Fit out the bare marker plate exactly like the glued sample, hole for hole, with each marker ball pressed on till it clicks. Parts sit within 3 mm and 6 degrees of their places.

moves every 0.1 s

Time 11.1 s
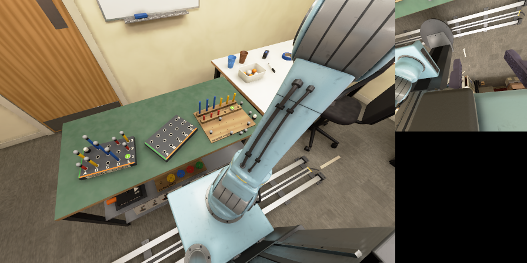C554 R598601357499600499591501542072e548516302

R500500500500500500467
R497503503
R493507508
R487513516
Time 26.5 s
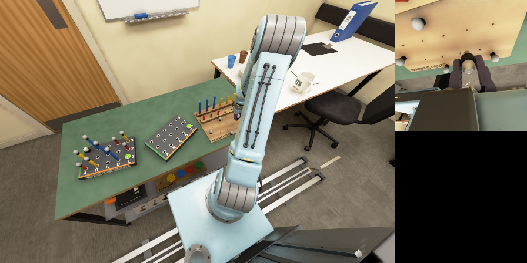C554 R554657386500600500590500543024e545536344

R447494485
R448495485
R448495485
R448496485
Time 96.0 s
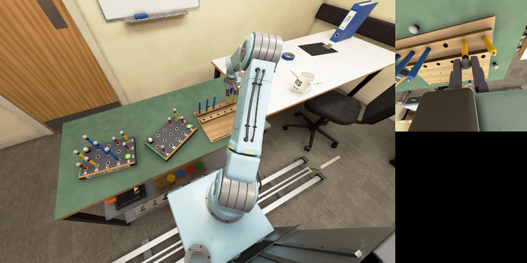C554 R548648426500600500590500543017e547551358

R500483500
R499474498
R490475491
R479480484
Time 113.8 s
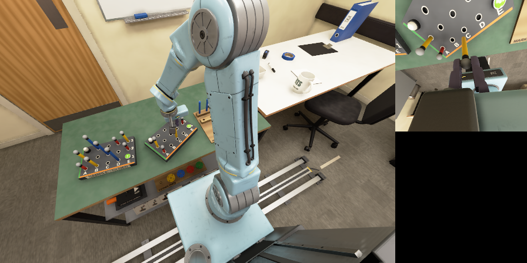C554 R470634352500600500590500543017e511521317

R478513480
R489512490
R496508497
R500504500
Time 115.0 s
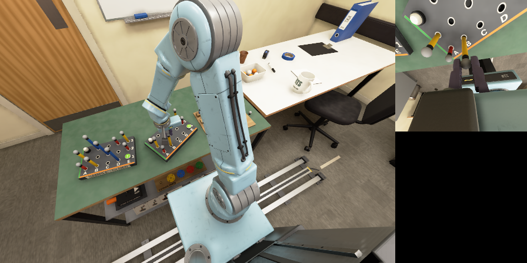C554 R465643347500600500590500543017e504524320

R500506500
R500504500
hold
hold
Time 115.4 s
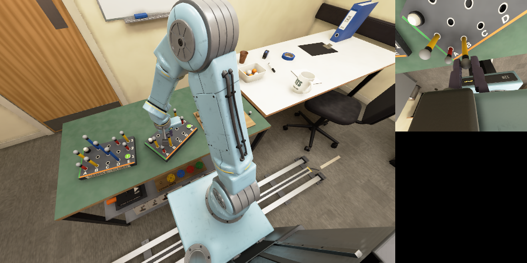C554 R465644347500600500590500543017e503525321

R500505500
R500510500
R500510500
R500507500
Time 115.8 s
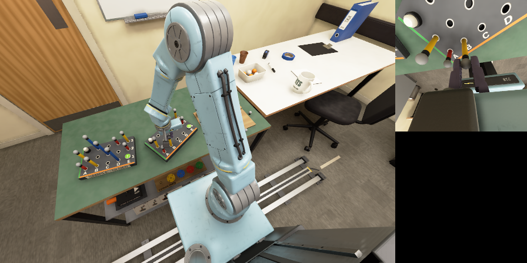C554 R465647347500600500590500543017e502526323

R500504500
hold
hold
R500501500500500500513
hold
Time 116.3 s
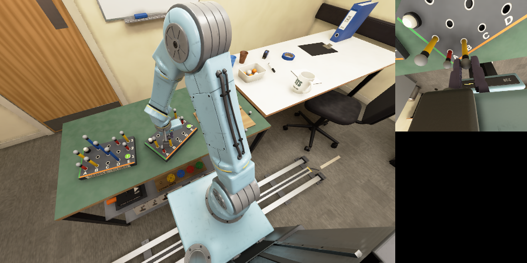C554 R465648347500600500590500543020e501527324

hold
hold
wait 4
R499498500
R498495499
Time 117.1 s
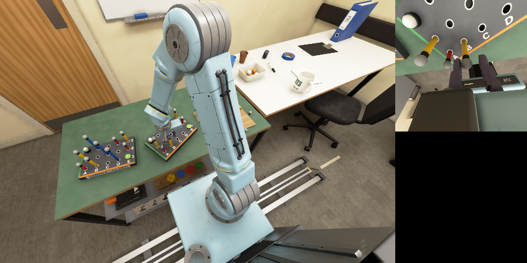C554 R465648347500600500590500543030e501527324

R498489499
R501483500
R511483503
R522487506
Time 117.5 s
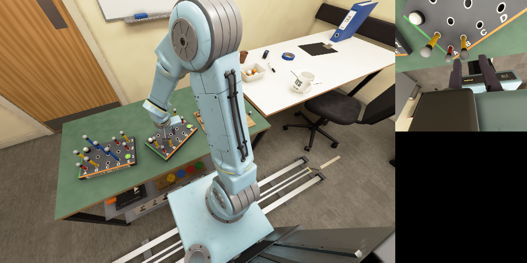C554 R466642347500600500590500543030e506524320

R535493509
R544498511
R549502513
R548505513
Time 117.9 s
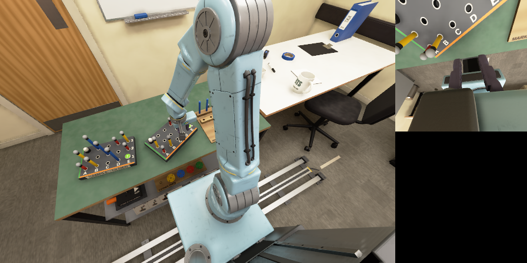C554 R484640352500600500590500543030e516521318

R548506512
R548506512
R548507513
R548508513
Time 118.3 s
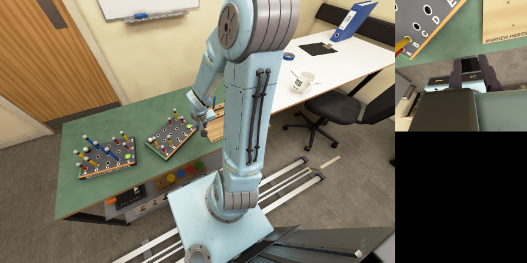C554 R505643357499600500590501543030e525521321

R548508512
R548508512500500499500
R548509513
R547509512e529507511
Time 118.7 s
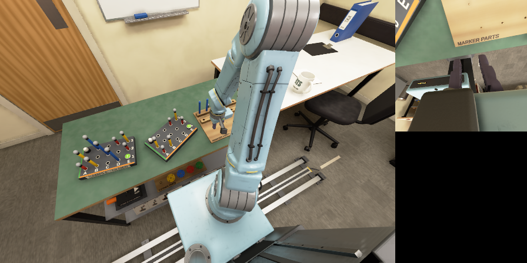C554 R526647363500600500590500543030e536523325

R548510512
R548510513
R547511512
R548512512
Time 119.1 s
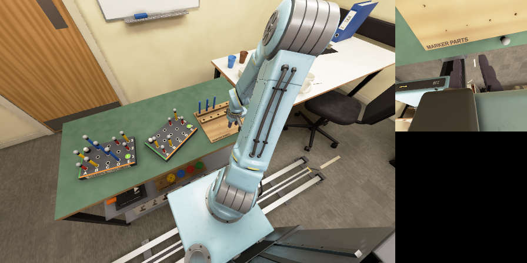C554 R547651368500600500590500543030e550528330

R546513512
R544515511
R536518509
R525518506
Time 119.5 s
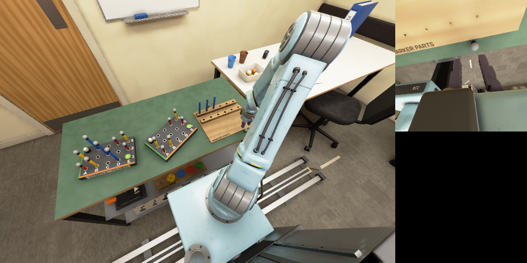C554 R566658373499600500590501543030e562534335

R512514503
R504508501
R500504501
R499502500
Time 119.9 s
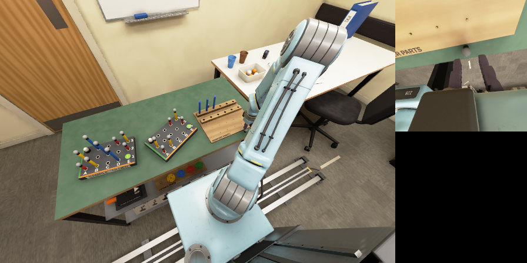C554 R569663373500600500590500543030e565538338

hold
hold
hold
R500506500
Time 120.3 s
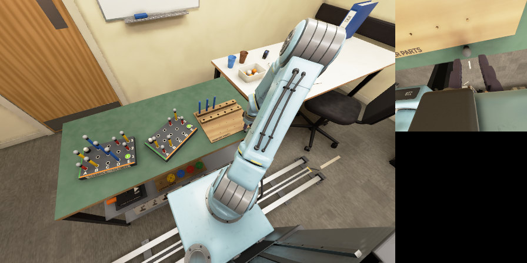C554 R569663373500600500590500543030e565538338

R500513500
R500516500
R499514500
R500510500
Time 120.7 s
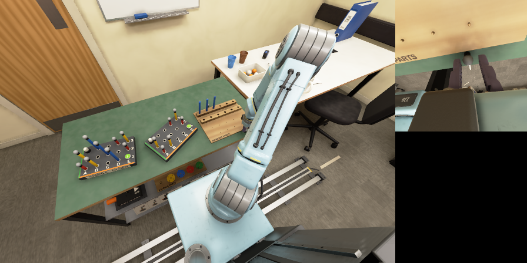C554 R569670373500600500590500543030e565542342

R501507500
R501504500
R500502501
hold
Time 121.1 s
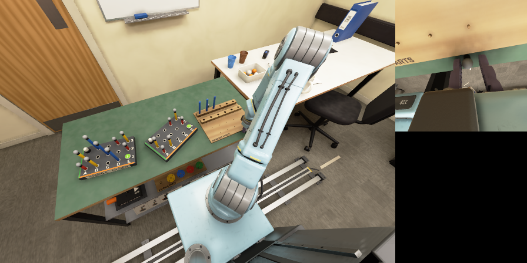C554 R569671373500600500590500543030e566543344

hold
R500500500500501500470
hold
hold
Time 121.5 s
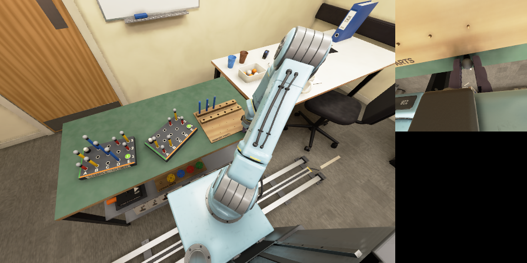C554 R569671373500600500591500542018e565543344

hold
hold
hold
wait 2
R500496500
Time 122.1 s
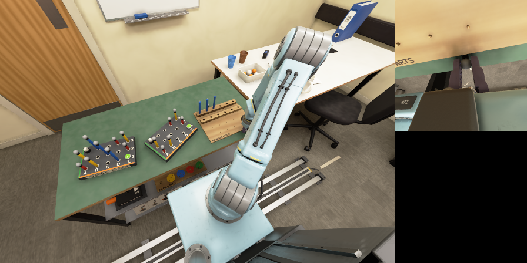C554 R569671373500600500591500542017e565543344

R499490500
R493483502
R485476507
R473472513
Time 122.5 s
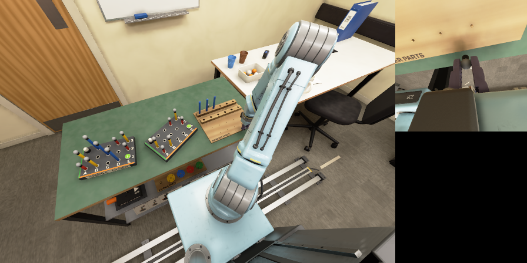C554 R566664375500600500591500542017e562538340

R464470517
R459471519
R457473520
R457475521
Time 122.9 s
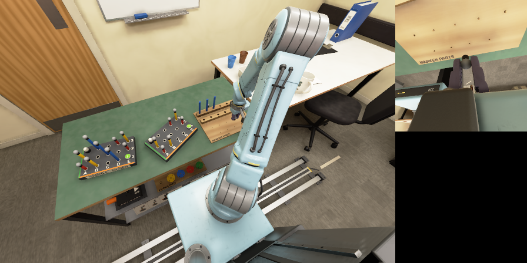C554 R549651383500600500591500542017e551532337

R455475522
R455476521
R456478520
R455478521
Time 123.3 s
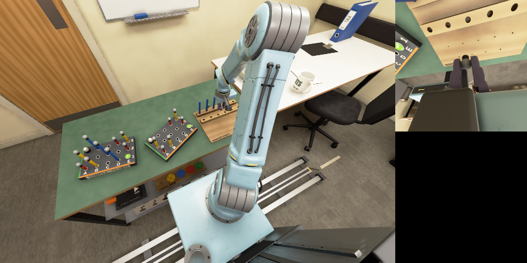C554 R530641392500600500591500542017e540530337

R455479522
R455481522e483505509
R456485521
R464495517
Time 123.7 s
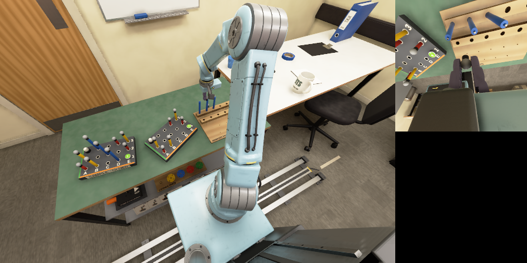C554 R510633402500600500591500542017e531532340

R474504512
R488508506
R497507502
hold
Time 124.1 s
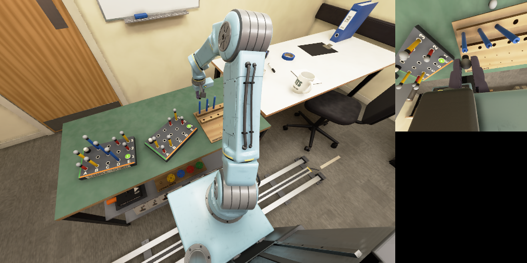C554 R503635405500600500591500542017e528535344

R500502500
hold
hold
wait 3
R500504500
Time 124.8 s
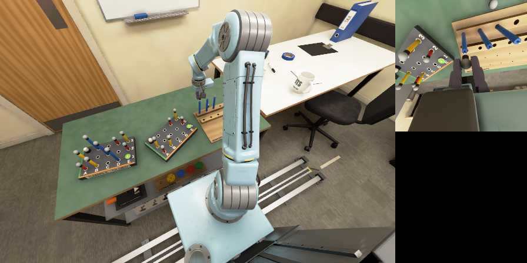C554 R503636405500600500591500542017e528535344

R500508500
R500508500
R500506500
R500505500
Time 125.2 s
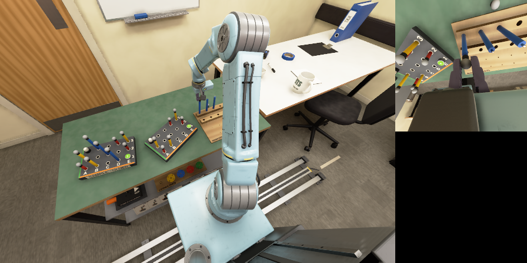C554 R503639405500600500591500542017e527536346

R500504500
R500502500
R500501500
hold
hold
